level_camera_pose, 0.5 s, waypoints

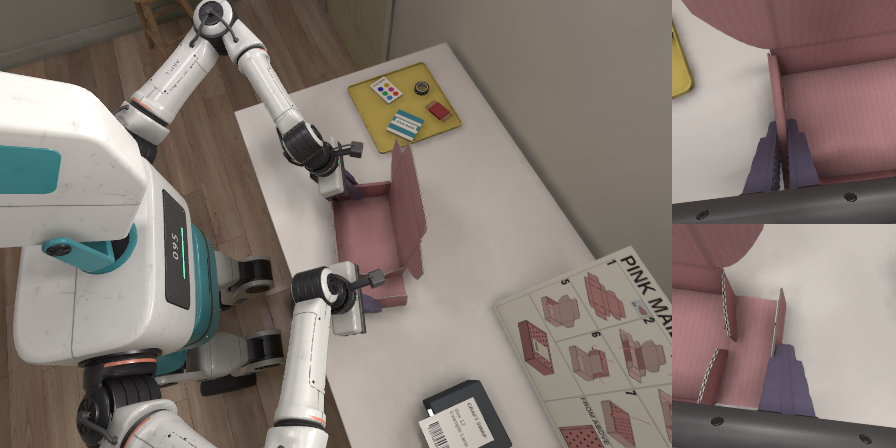R 53 825 138, 42 91 3, 9 -1 -100, 0. L 20 830 423, 41 91 5, 11 1 -99, 9. Base. Camera 863, -4 93 38, 100 4 0
R513706285542591503509499400000 L505708356541591505511501401009 B500500500

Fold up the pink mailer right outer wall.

R513705288538589525510523403000 L505710355540592504510500400006 B500500501
